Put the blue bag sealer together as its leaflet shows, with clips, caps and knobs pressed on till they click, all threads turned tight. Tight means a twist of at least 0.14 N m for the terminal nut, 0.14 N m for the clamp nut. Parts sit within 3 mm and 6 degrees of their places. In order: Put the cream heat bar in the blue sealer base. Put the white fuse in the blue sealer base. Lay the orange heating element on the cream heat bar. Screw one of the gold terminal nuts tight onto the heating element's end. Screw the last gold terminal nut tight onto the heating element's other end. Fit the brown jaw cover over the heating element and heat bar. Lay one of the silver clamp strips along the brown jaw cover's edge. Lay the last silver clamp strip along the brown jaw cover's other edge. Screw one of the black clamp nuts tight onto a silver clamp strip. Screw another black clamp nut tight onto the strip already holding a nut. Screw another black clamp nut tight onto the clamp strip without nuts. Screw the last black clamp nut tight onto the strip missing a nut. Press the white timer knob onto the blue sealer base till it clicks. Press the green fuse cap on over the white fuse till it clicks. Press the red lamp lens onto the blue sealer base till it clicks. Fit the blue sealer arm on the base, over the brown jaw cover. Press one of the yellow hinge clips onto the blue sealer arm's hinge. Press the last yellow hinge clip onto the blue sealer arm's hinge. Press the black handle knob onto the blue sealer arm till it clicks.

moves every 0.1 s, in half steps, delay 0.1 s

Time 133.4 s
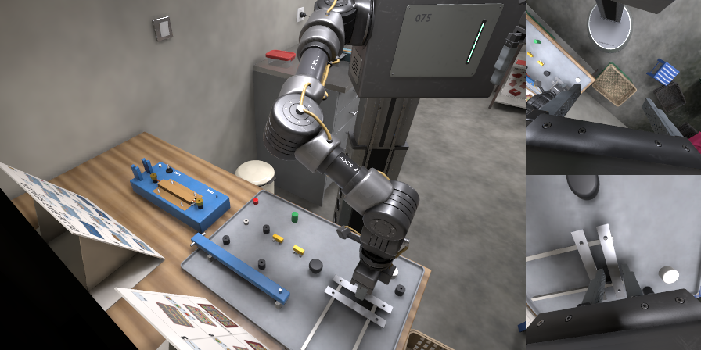C540 R556672342500600500560500580031e511574372 L633565397500600500600500495110e695481387

hold
R500504500
R500510500
R500518500
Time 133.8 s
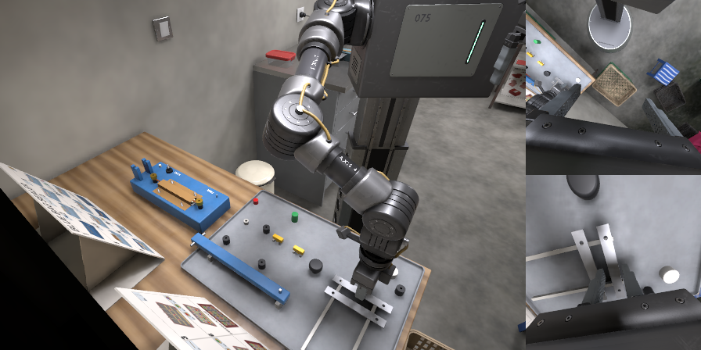C540 R556672342500600500560500580031e511574372 L633565397500600500600500495110e695481387

R500520500
R500516500
hold
hold
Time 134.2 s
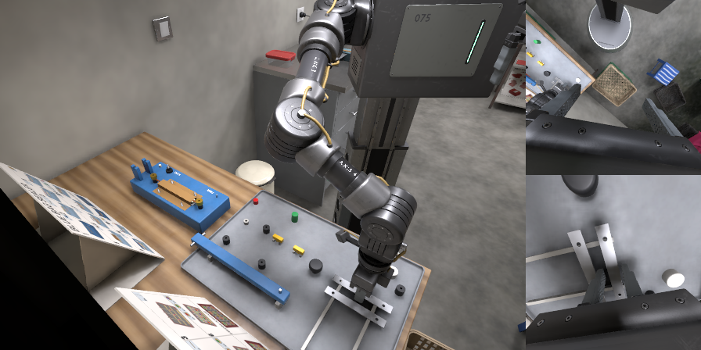C540 R556675342500600500560500580031e512576372 L633565397500600500600500495110e695481387

hold
R499500503500500500470
hold
R500500500
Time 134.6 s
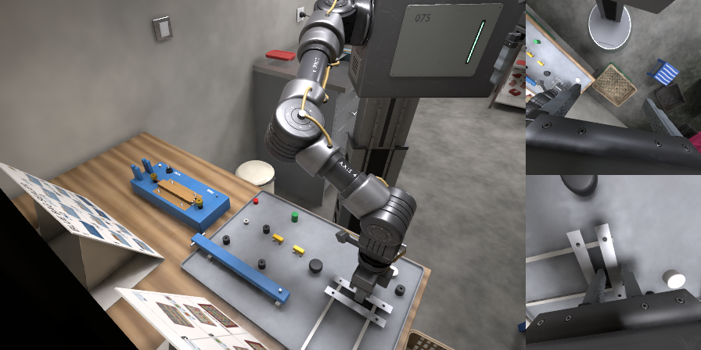C540 R556675343500600500560500580022e512576372 L633565397500600500600500495110e695481387

hold
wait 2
R500496500
R496488502
R485466510
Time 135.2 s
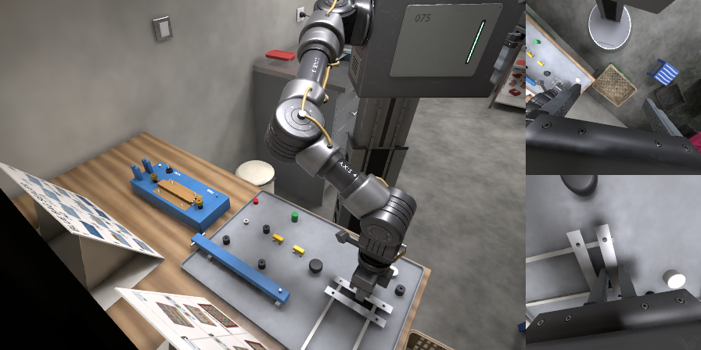C540 R556675342500600500560500580019e512576372 L633565397500600500600500495110e695481387

R467444519502500499500
R436434537504500496500
R407438551508500494500
R385450565508500494500e380460559
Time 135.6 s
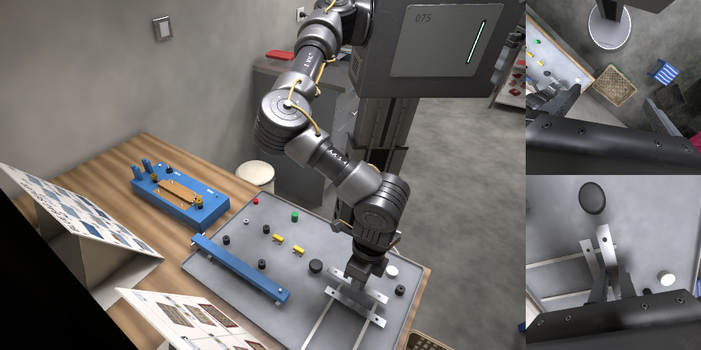C540 R550667346501600501559499580019e503571374 L633565396500600500600500495110e695481387

R378458569511500495500e382460569
R374468570511500495500e386464580
R376472570510500493500e396472586
R375478572510500493500e400470595
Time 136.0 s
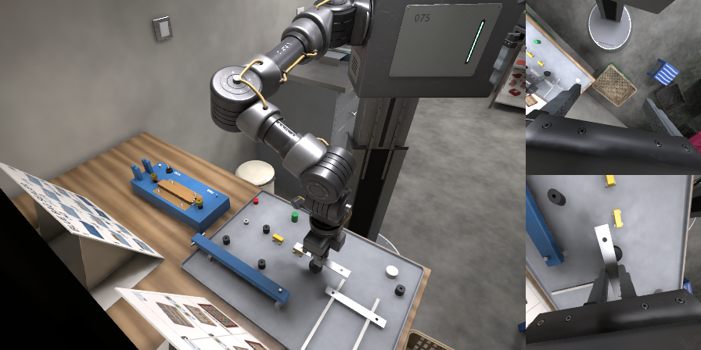C540 R528658358505600506559492580019e481564387 L632565397500600500600500495110e695481387

R377482571508500494500
R374484570509500495500
R372486571509500495500
R374488570511500495500
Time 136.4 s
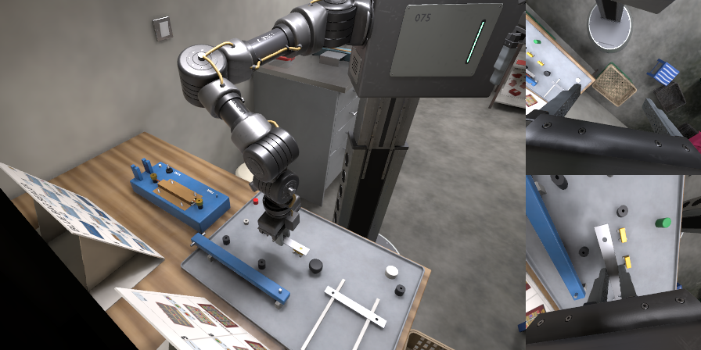C540 R505655371509599512559485580019e464559405 L633565397500600500600500495110e695481387

R373492573510498493500
R374492570510498493500
R374494570508500494500
R374496570509500495500
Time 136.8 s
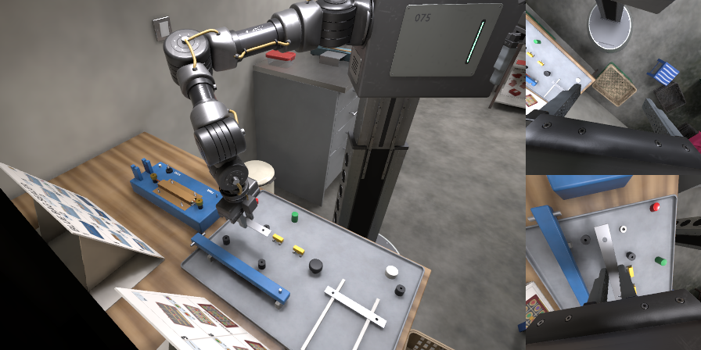C540 R481653384514597518557478579019e454556422 L633565397500600500600500495110e695481387

R372498571509500495500
R374500570509500495500
R372502571509500495500e492492524
R376504570509500495500
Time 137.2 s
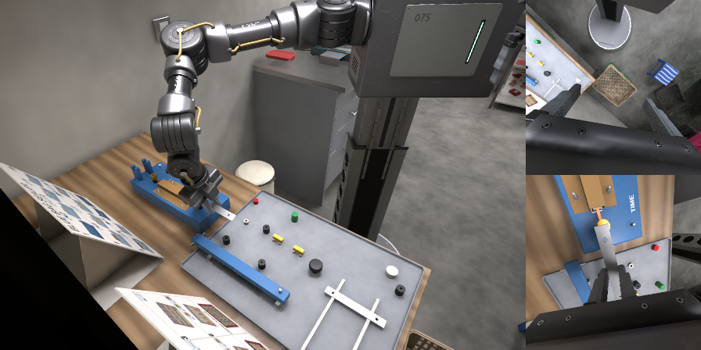C540 R458652398518596523556471577019e451555433 L633565397500600500600500495110e695481387

R375506568509498495500
R379510566509498495500
R389516561509498495500
R413520549
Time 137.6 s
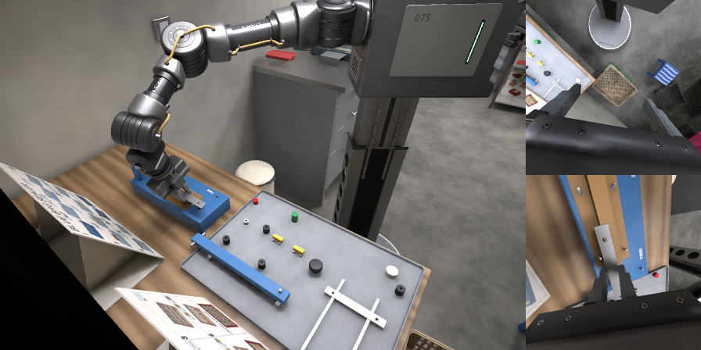C540 R435654411522593528555464576019e451556432 L633565397500600500600500495110e695481387

R438522533504500500500
R466522517
R487518505503498501500
R499512498
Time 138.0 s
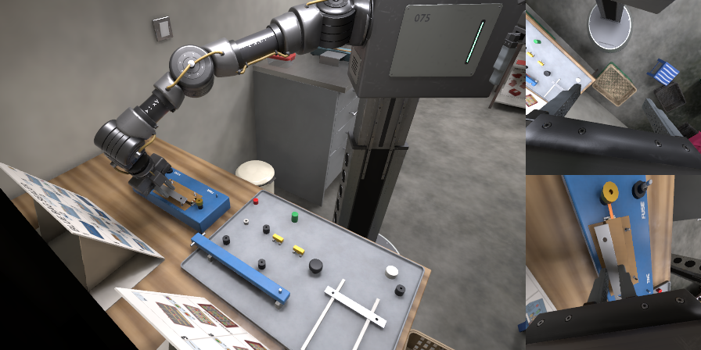C540 R421658419523592531554461575019e456566421 L632565397500600500600500495110e695481387

R501506497
hold
hold
R501500502
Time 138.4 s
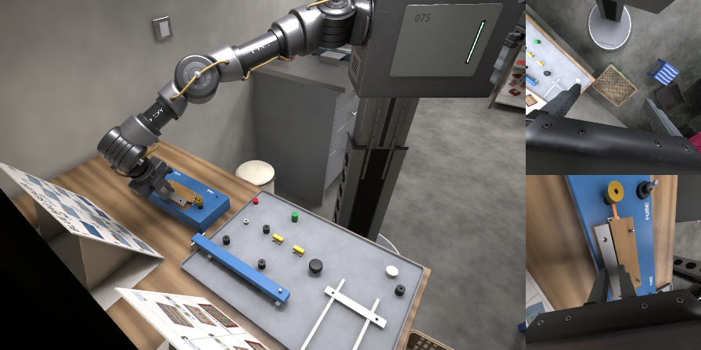C540 R421659418523592532554461575019e458568419 L633565397500600500600500495110e695481387

hold
hold
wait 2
R500502500
R500504500
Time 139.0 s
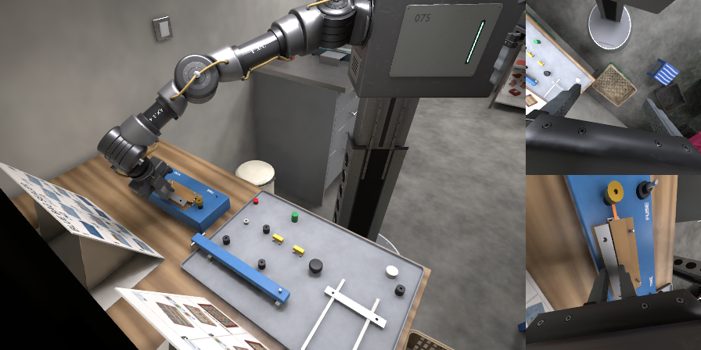C540 R421659418523592532554461575019e458568419 L633565397500600500600500495110e695481387

R502506499
R502506499
R502508499
R500508500
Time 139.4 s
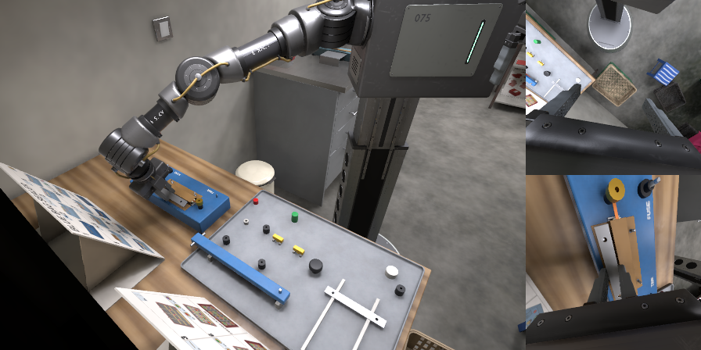C540 R421660418523592532554461575019e458569419 L633565397500600500600500495110e695481387

R500498500
hold
hold
R500500500
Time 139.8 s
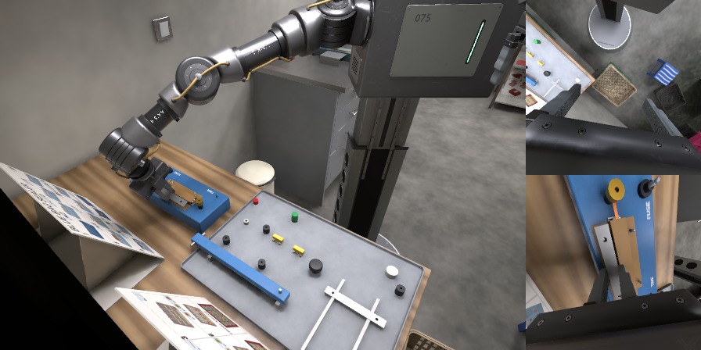C540 R421660418523592532554461575019e458569419 L633565397500600500600500495110e695481387

hold
hold
R502496499
R500494500
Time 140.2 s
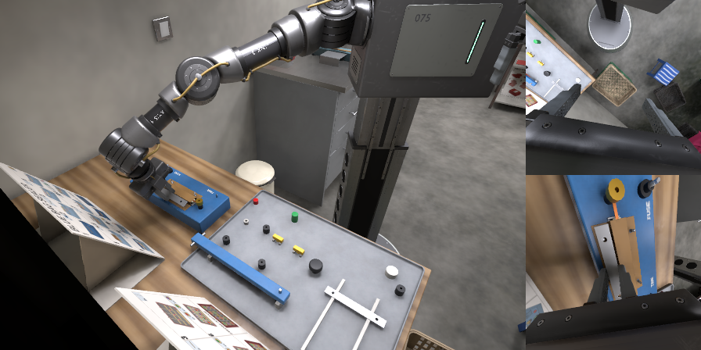C540 R421660418523592532554461575019e458569419 L633565397500600500600500495110e695481387

R500494500
hold
hold
hold
hold
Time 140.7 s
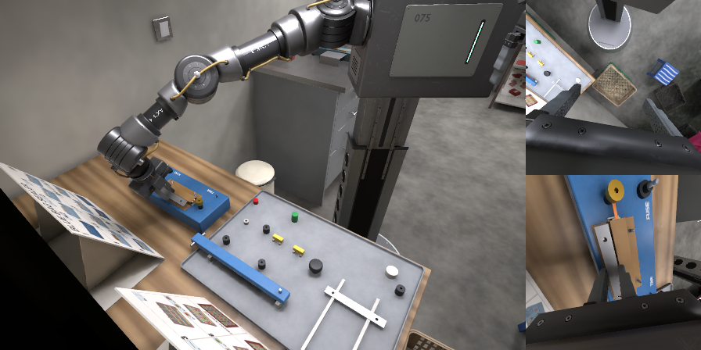C540 R421660418523592532554461575019e458568419 L633565397500600500600500495110e695481387

hold
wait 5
R500500500
R500502500
R500504500
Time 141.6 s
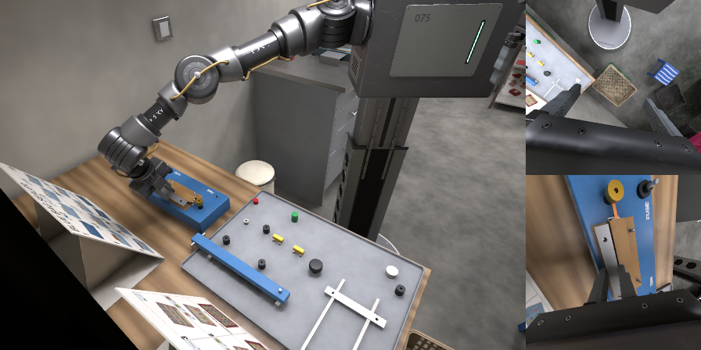C540 R421660418523592532554461575019e458569419 L633565397500600500600500495110e695481387

R500506500
R500506500
R500506500
R500506500
